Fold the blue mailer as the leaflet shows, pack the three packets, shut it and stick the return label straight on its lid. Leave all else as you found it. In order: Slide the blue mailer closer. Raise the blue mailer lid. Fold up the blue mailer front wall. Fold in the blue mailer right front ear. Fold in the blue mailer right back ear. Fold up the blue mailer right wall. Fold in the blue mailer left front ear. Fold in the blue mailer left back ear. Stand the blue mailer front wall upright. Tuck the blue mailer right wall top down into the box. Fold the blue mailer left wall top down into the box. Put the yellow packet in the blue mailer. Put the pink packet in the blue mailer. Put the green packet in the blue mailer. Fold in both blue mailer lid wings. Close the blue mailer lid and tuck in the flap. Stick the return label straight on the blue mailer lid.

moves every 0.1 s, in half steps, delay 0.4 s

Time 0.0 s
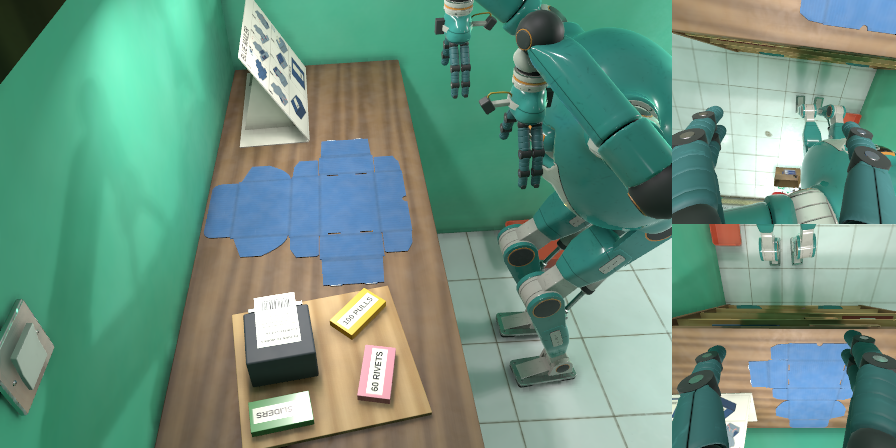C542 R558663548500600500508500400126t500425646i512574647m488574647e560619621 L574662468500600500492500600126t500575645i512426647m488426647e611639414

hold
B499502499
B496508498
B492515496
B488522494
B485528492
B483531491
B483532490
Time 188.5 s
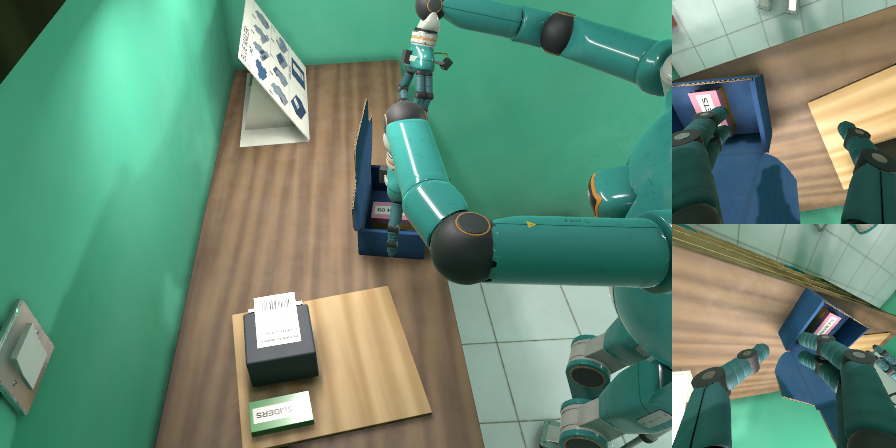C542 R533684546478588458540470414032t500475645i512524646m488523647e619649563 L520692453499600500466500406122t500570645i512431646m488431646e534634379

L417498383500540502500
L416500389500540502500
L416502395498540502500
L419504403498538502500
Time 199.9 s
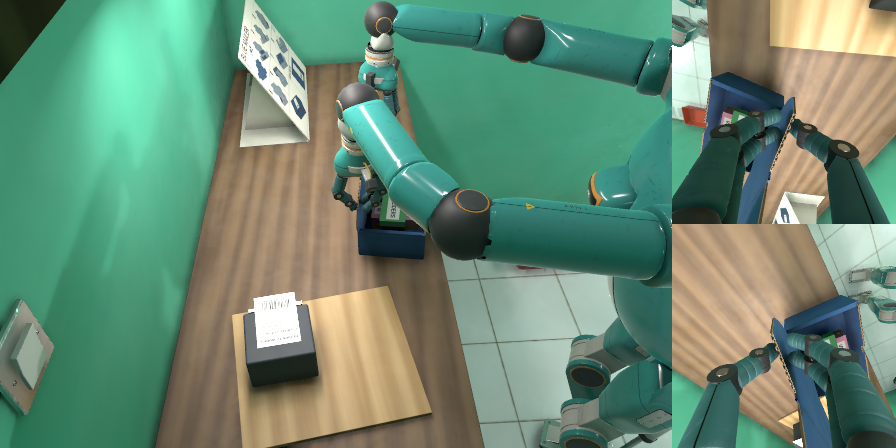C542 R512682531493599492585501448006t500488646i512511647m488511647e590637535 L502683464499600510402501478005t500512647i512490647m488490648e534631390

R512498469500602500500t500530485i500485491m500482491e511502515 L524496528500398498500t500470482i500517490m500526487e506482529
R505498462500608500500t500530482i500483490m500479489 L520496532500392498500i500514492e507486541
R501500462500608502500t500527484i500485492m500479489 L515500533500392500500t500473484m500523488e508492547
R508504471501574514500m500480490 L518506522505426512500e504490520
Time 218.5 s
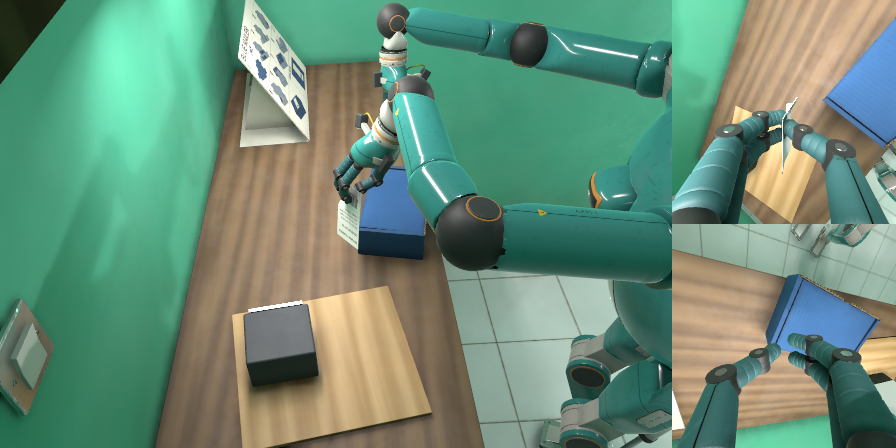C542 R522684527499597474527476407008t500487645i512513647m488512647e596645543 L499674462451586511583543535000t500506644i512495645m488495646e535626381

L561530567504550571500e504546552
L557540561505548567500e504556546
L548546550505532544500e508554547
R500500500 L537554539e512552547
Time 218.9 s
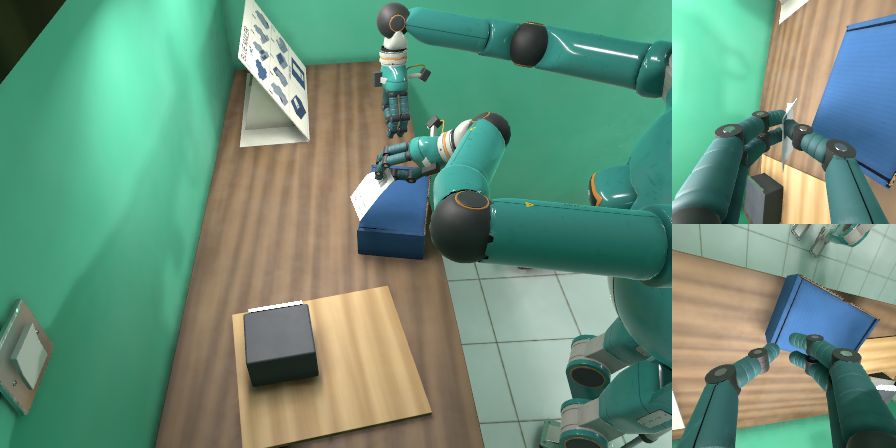C542 R522684527498597474527475407010t500486645i512514647m488513647e596645543 L516678481423552537559580510000t500506644i512495645m488495646e534632391

L520538524t500482490i500517491m500516492
Lt500485493i500514493m500514494
hold
Lt500485492
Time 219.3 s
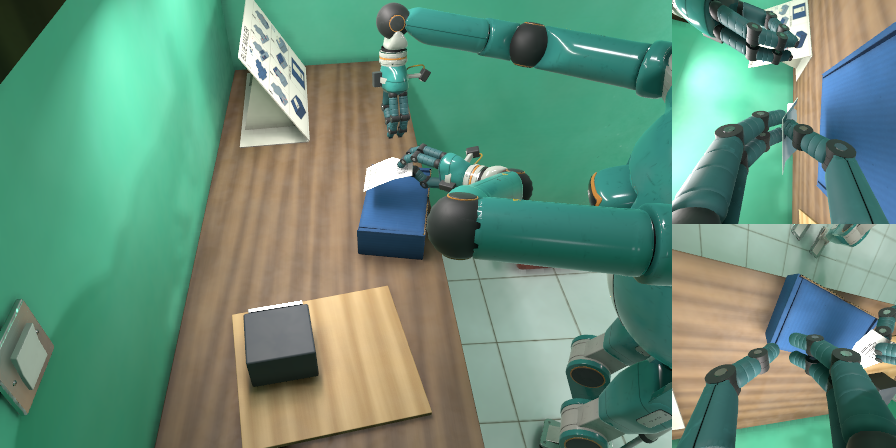C542 R522684527498597474527476407010t500486645i512514647m488513647e596645543 L529685495424516564520598500000t500506644i512495645m488495646e536642402

hold
hold
R486502475508508497500 L500510506504496500500
R472506448515516493500 L499524510506490496500
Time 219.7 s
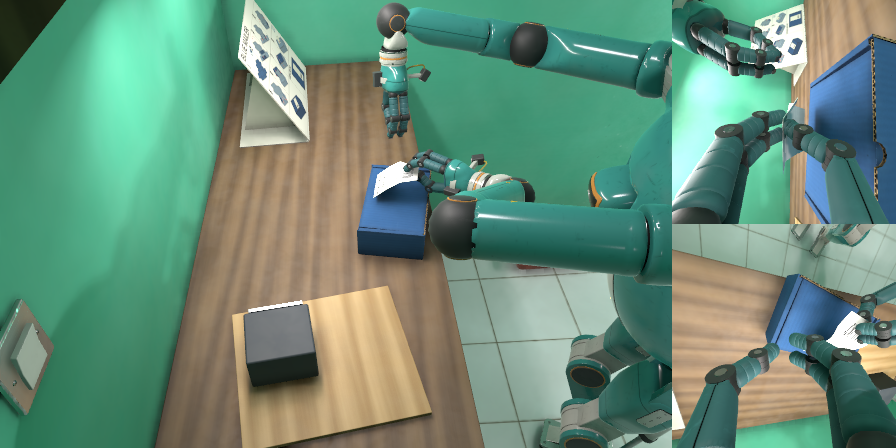C542 R522684527498597474527476407010t500486645i512514647m488513647e596645543 L532690498425515564519598500000t500506644i512495645m488495646e537647406

R464512429519518493500 L504538506500492480500
R464520425519518493500 L508542501493498461500e499506490
R468532427517518491500 L508538497492500449500e492490479
R475544434517518491500 L508532499490500447500t500483491i500516492m500515492e490484475
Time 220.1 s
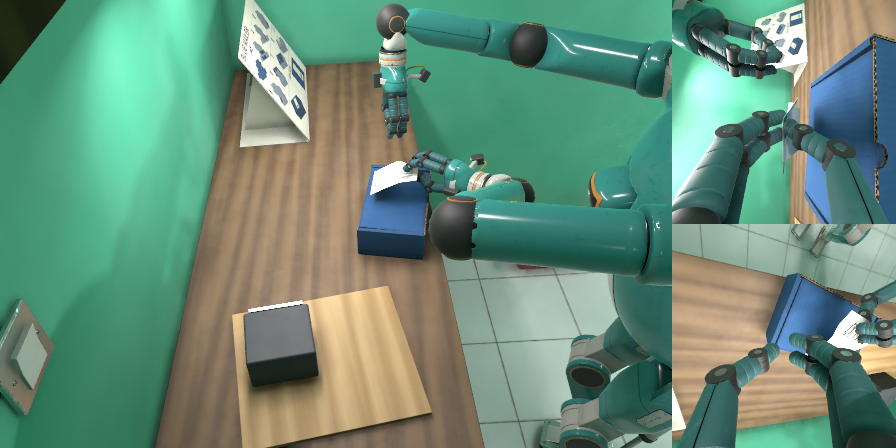C542 R521684526499597476524477406010t500486645i512514647m488513647e595645541 L532691499424514564519598501000t500507644i512495645m488496647e537648407

R484554447519516491500 L508530499490500447500t500481489i500518490m500517491e492486473
R491550461517516493500 L508524501492500449500t500483491i500516492m500515492e494484473
R502550478510510497500 L506516498495502467500t500481489i500518490m500517491
R507542492 Lt500485492i500514492m500515492
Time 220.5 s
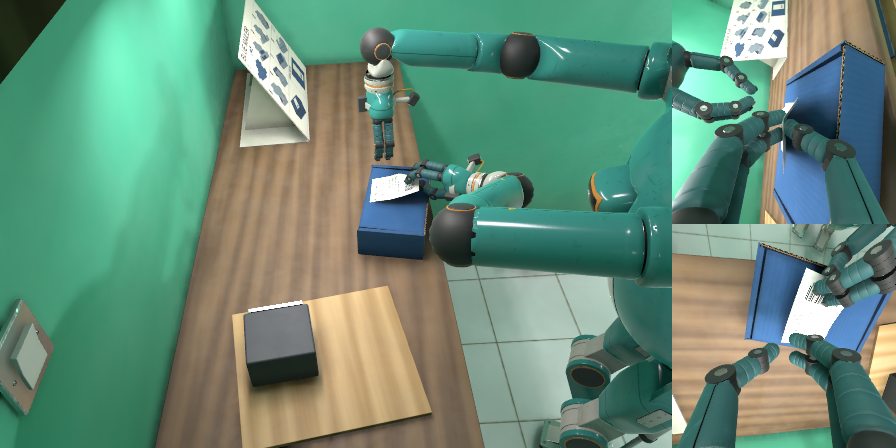C542 R514689510502599489510489401010t500486645i512514647m488513647e586643526 L533699499428534560543590500000t500507644i512495645m488496647e537651406

R504530500 L502508500498500498500t500482490i500516491m500518490
R500520500 Lt500480488i500517490m500521489
R500514500m500501500 L500506498t500477486i500519489m500523488
hold
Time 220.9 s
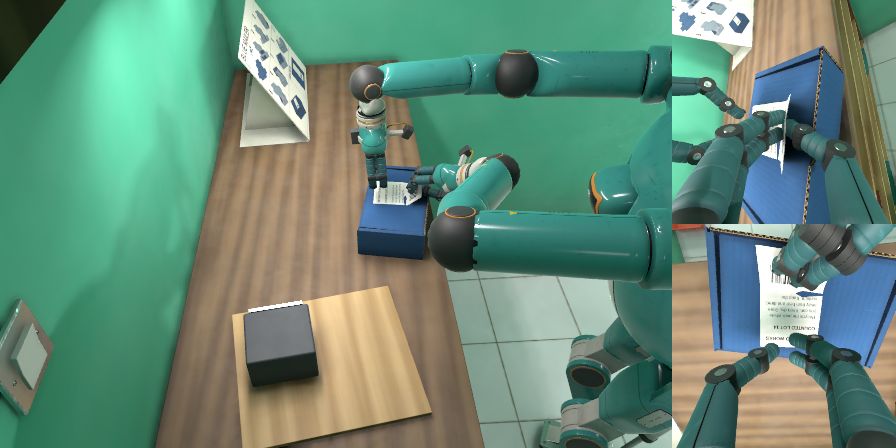C542 R512700501507600500499500400010t500486645i512514647m488513647e582646514 L535705499443559557570571495000t500506644i512495645m488494647e536648401

hold
R500490502m500502501
R502470506
R513468535
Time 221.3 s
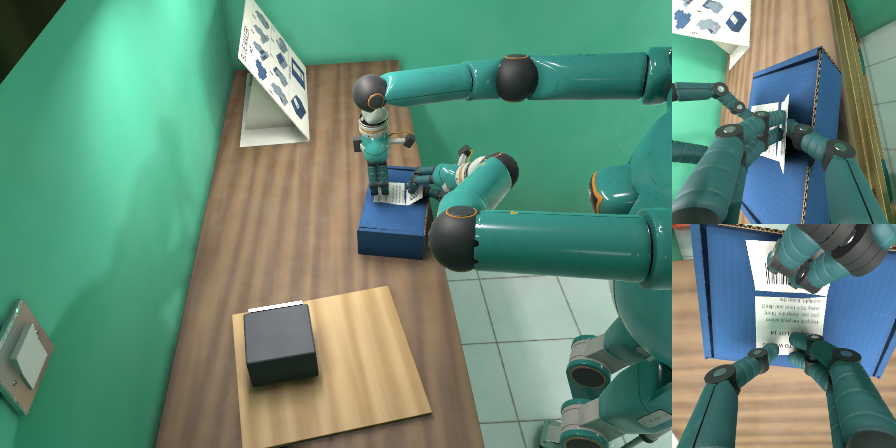C542 R512703501506600500499500400010t500486645i512514647m488512646e582649515 L535705499444560557570571495000t500506644i512495645m488494647e536648401

R529486568m500500501
R538500583m500499500
R534504577m500499500
R520520548
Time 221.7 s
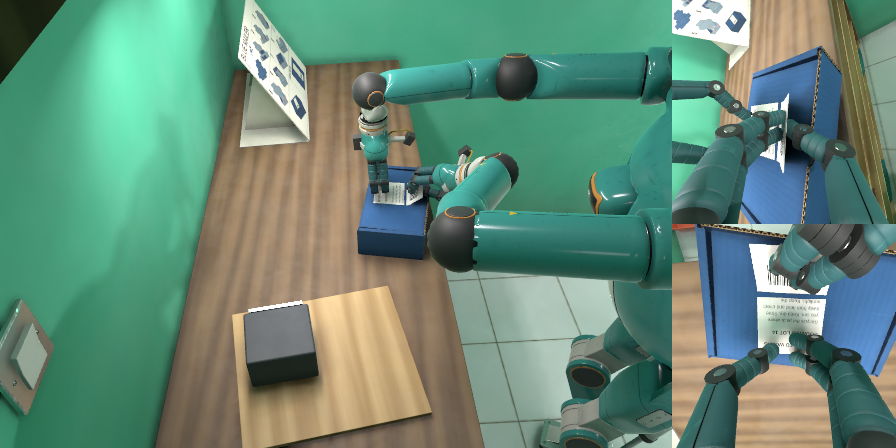C542 R513701501507600500499500400010t500486645i512514647m488513647e582648516 L535705499444560557571571495000t500506644i512495645m488494647e536648401

R507534517 L500502498
R500526500e500506500 L494488500
Re498496500 L486470501
L480452502
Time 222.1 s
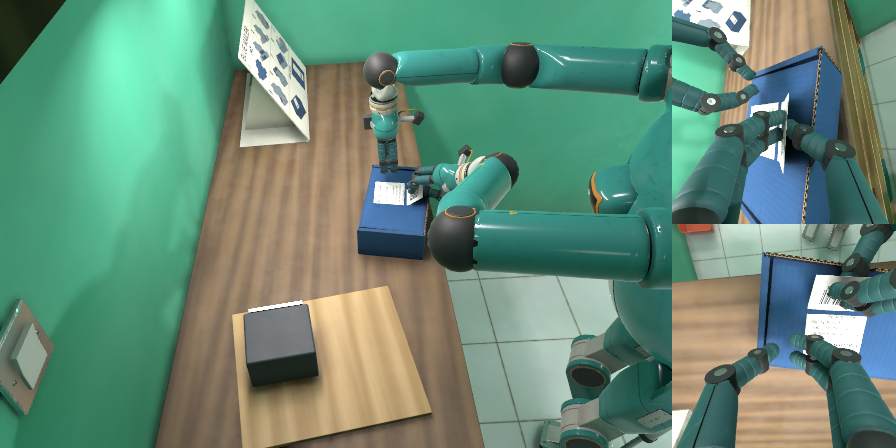C542 R519700517506600500499500400010t500486646i512514647m488513647e589650531 L535705499444560557570571495000t500506644i512495645m488494647e536648401

Rm500501500 L474440504
L471426506e497446490
Rt500499500 L476422504502500504500t500480489i500518490m500519490e499444492
L490456501504502524500t500486493i500514493m500514493
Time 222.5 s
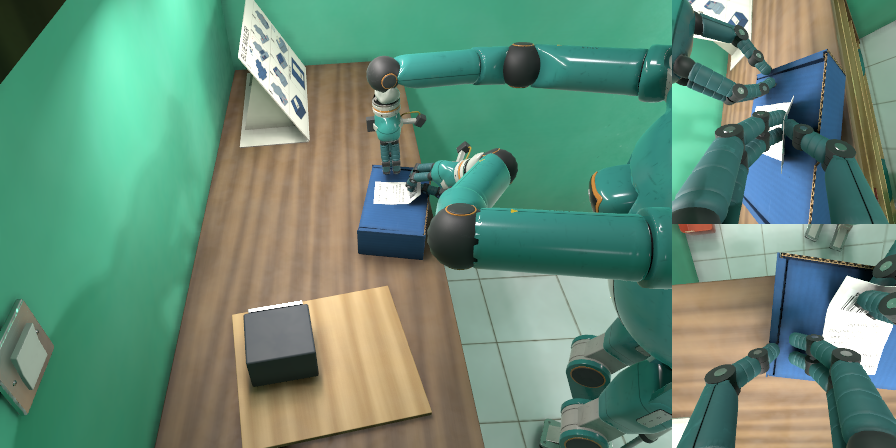C542 R520703519506600500499500400010t500486645i512514647m488512647e590651533 L534702499444560557571571494000t500506644i512495645m488495646e536646400

R500502500t500498501 L504498500509504543500
R502484502 L510520499512504553500t500484492i500515492m500515492
R504462504m500501501 L510520499514504555500e506550527
R506446504t500501500 L512518499514504555500t500481489i500518490m500517490e510548529
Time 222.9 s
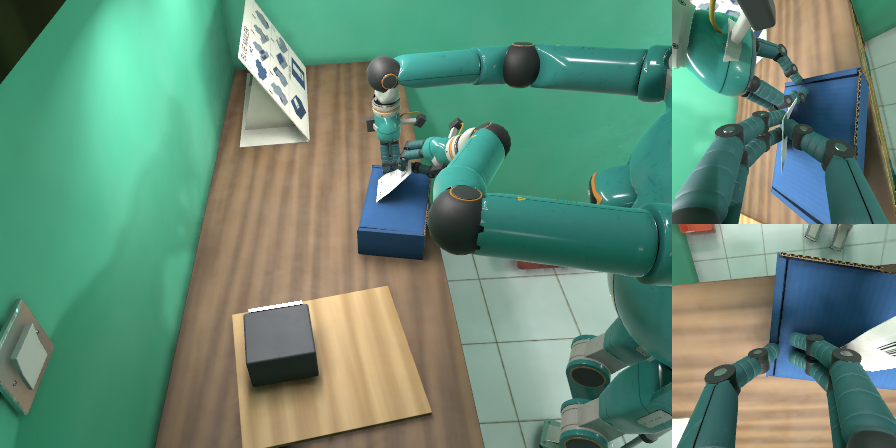C542 R520703519506600500499500400009t500487645i512514647m488513646e590651533 L528687500443560557570571495000t500506644i512495645m488495646e535635398

R508448505 L512518499514504553500t500482490i500517491m500517491e512548527
R504470502 L508514499509504533500t500481490
R502492502 Lt500482491
Lt500485492i500515492m500514493
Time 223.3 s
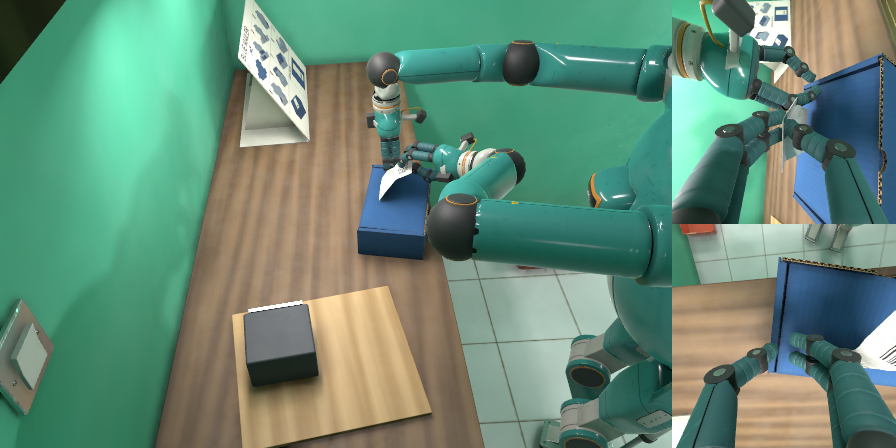C542 R521700520506600500499500400012t500485646i512514647m488513647e590650534 L529688500429531563540592499000t500506644i512495645m488495646e536643402

hold
hold
hold
hold
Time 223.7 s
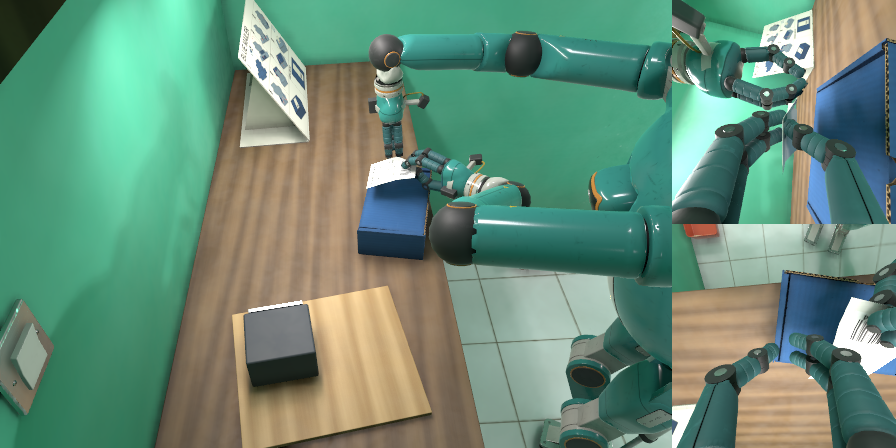C542 R522693520506600500499500400011t500486646i512514647m488514647e591646535 L531689500425509566516599505000t500506644i512495645m488496646e537650405

R498502500 L500500500
hold
R500502500
hold
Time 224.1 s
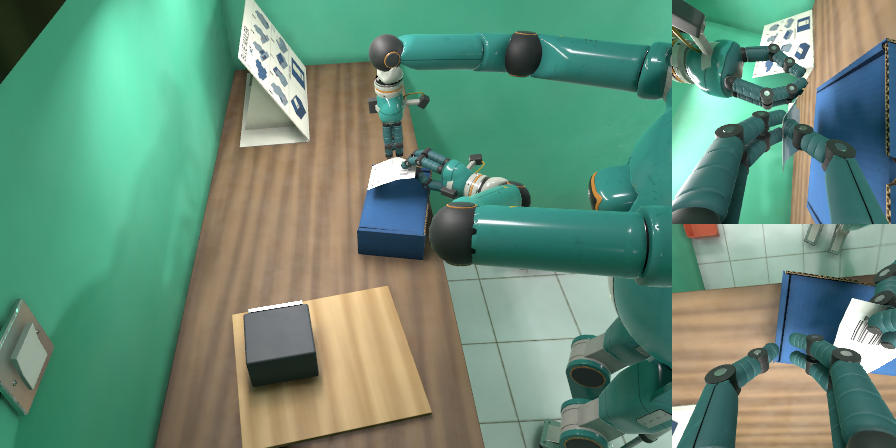C542 R522693521507600500499500400011t500486646i512514647m488514647e591646535 L531689500425509566516599505000t500506644i512495645m488495646e537650405

hold
R487492483 L500514502496500498500
R475486464500502500500 L500528502493502491500
R466488451 L502540498492502475500
R464496445 L506546496489500459500e495496486
